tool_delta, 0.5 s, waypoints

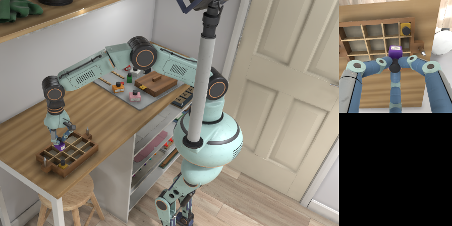R -329 968 1014, 1 100 0, -91 1 -42, 12, tips 0 -15 144, 11 7 144, -12 7 144. Base. Camera 1115, 8 60 79, 99 -13 0

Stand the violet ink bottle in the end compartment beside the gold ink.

R515525545499499490488t500515491i483489488m516489489 B500500500
